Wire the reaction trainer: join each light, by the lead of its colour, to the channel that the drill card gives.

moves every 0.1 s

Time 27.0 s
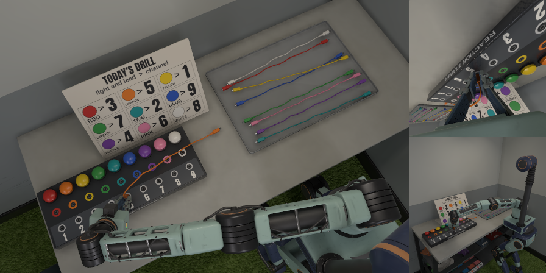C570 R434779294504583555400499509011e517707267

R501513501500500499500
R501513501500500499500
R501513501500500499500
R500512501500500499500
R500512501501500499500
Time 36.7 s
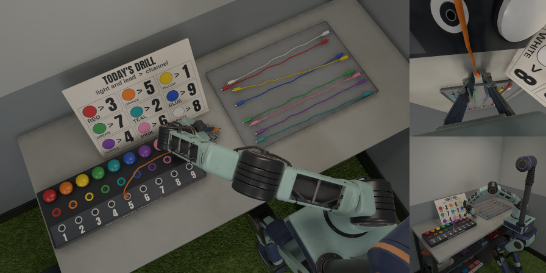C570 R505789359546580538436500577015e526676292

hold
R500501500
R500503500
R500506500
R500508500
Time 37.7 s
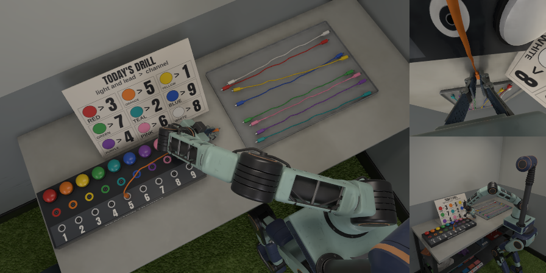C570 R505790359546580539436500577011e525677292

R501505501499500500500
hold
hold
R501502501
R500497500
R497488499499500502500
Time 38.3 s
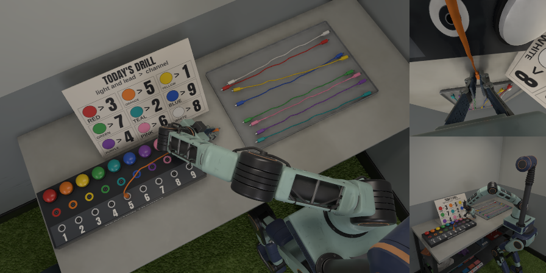C570 R505790359546580538436500577011e526677292

R492478496497500504500
R484471490495501506500
R475469486493501509500
R469468483490501512500
R465468481489501513500
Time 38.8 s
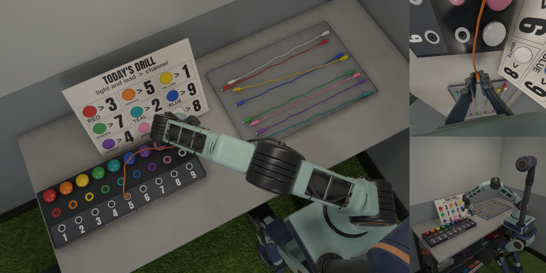C570 R494775353534590528437500577011e534666294

R463468480489501514500
R462468479488501515500
R462467480488501515500
R462467479488502515500
R462467479489502515500
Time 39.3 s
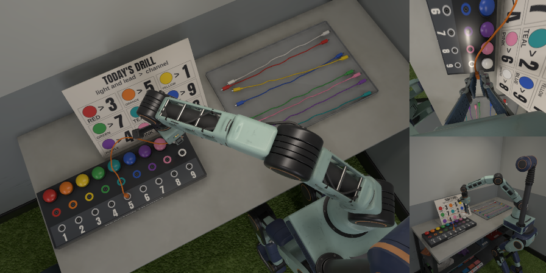C570 R474757341509599507439500579011e542658299

R462468479489501516500
R462468479489500516500
R462469480489500515500
R460469480489500515500
R460470480488500516500
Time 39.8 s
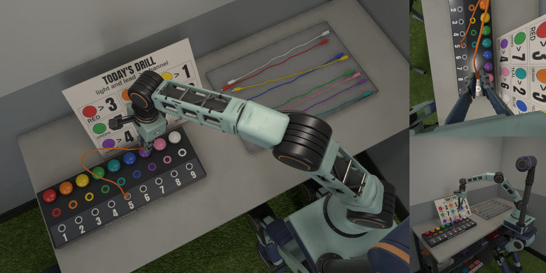C570 R453739329481597486439500580011e545656303

R461470480488500516500
R460470480489500515500
R460471480489500515500
R459471480489500516500
R461471481489500516500
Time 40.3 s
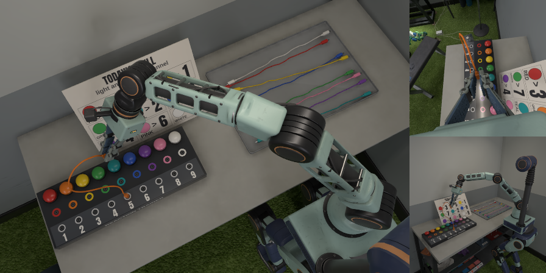C570 R431723317456583466439500579011e543659308

R462476482490500515500
R466489484491500513500
R471505486492500510500
R478523490495499507500
R483539493497499505500
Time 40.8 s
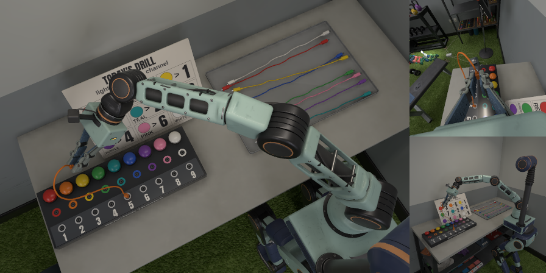C570 R414720308441566454438500579011e538666313

R486549494498500503500
R487553495498500502500
R487552495499500502500
R488551495499500502500
R488550495499500502500
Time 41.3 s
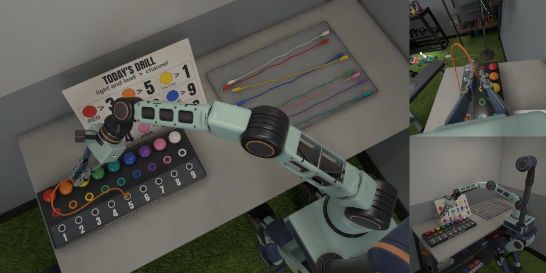C570 R406748305439562451437500578011e531679317

R488547495
R490541495499500501500
R492532494
R494521497
R497512497
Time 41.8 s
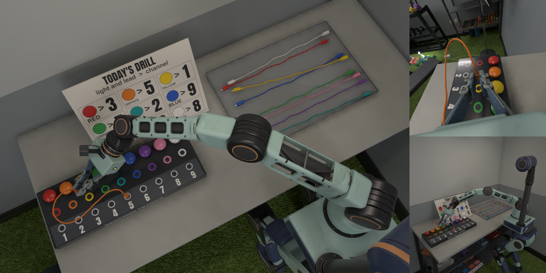C570 R401768302438560450437500578011e525694318

R499505499
hold
hold
hold
R496503497
R492507493
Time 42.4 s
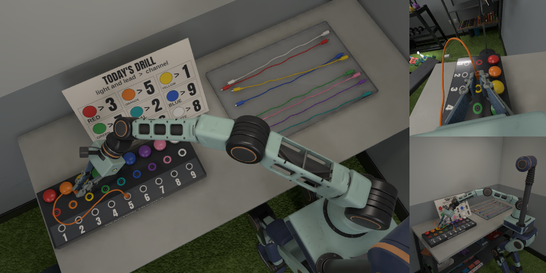C570 R401769301438560450437500578011e524696318

R487511489
R484511488
R485511489
R489509492
R495508496
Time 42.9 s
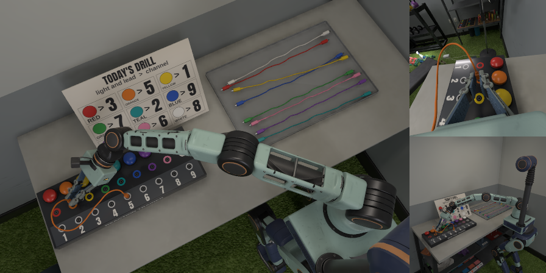C570 R394775295438560450437500578011e519707313

R499510499
R500510501
R500511501
R499514501
R499517501
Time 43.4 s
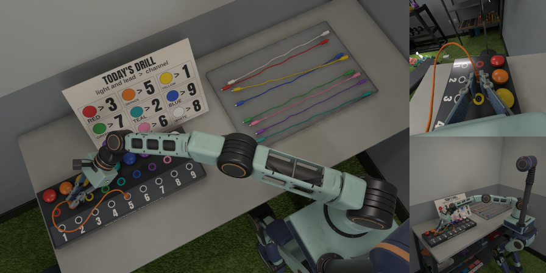C570 R393779295437559449437500578011e519711313

hold
R499514500
hold
hold
hold
R500506501
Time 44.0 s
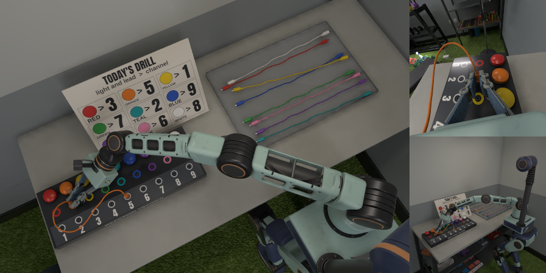C570 R393780295437559449437500578011e519712313

R500502501
R500501501
hold
hold
hold
R500501501500500500515
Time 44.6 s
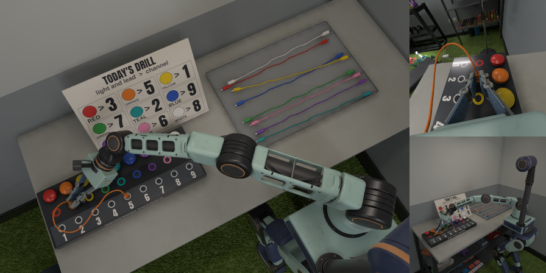C570 R393780295438560450437500578011e519711313

hold
hold
hold
hold
hold
R501498500
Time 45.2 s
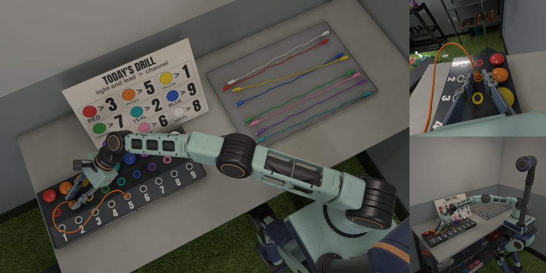C570 R393780295438560450437500578026e519711313

R503496502
R507490505
R511483508
R513474510
R513467509
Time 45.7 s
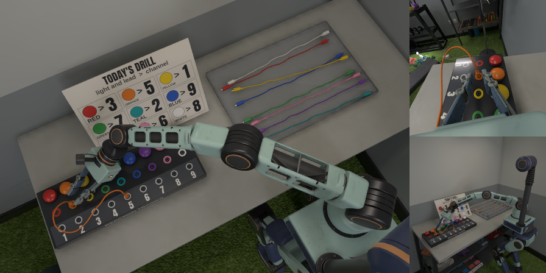C570 R398773299437560450437500578026e522700316

R511459504
R507453500
R504449497501501499500
R503448495502503498500
R503451496502506496500
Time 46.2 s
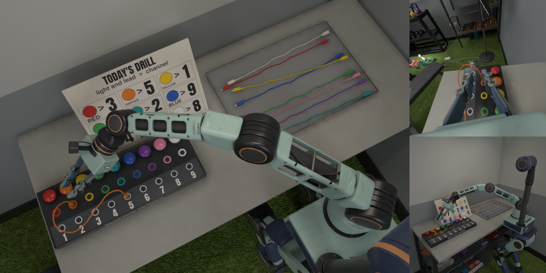C570 R401746299437561452439499580026e529681314

R503457497503508495500
R502466497503508496500
R502478498502506497500
R500490500501504498500
R500496500
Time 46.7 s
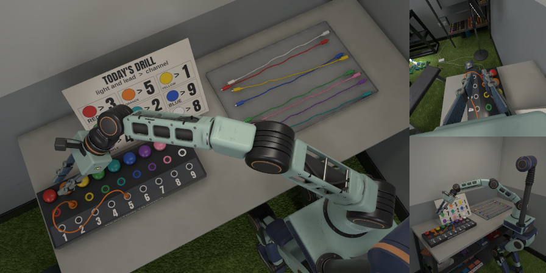C570 R402731298436567463450500586026e532670305

R500499500
hold
hold
hold
hold
B500503500
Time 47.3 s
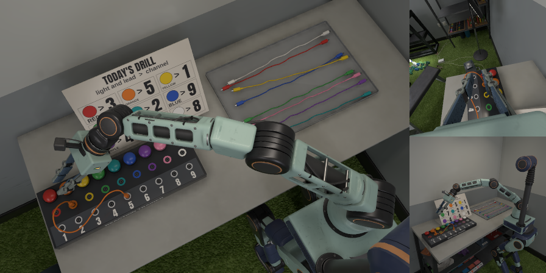C570 R402730298435567463450499587026e532670305

B500507500
B500512500
B500517500
B500522500
B500526500
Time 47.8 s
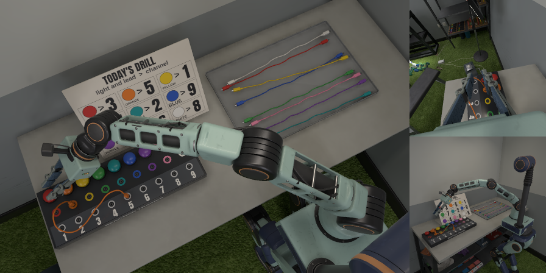C570 R394730294435567463450499587026e526670301

B501529499
B501532499
B500534500
B500535500
B500536499
